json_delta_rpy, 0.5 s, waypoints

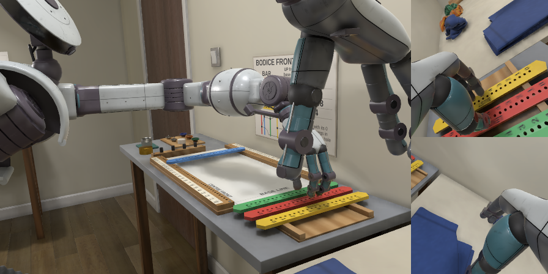R 479 -710 268, 0 0 -100, 100 0 0, 119, tips 21 -14 152, 30 130 154, 6 130 155. L 724 -300 58, 0 -3 -100, -7 100 -3, 37, tips 21 -29 153, 30 -87 154, 5 -87 154. Camera 224 -984 363, 34 92 -20, 93 -36 -6

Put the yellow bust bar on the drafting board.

{"right": {"position": {"x": 0.5, "y": 0.5, "z": 0.7}, "rotation": {"roll": 0.1, "pitch": -0.1, "yaw": 0.1}, "thumb": {"thumb_x": 0.0, "thumb_y": 0.1, "thumb_z": 0.0}}, "left": {"position": {"x": 3.0, "y": -24.0, "z": -8.8}, "rotation": {"roll": -0.9, "pitch": -0.5, "yaw": 2.2}, "thumb": {"thumb_x": -0.2, "thumb_y": -0.1, "thumb_z": 0.0}, "index": {"index_x": 0.0, "index_y": 0.4, "index_z": 0.0}, "middle": {"middle_x": 0.0, "middle_y": 0.4, "middle_z": -0.1}}}
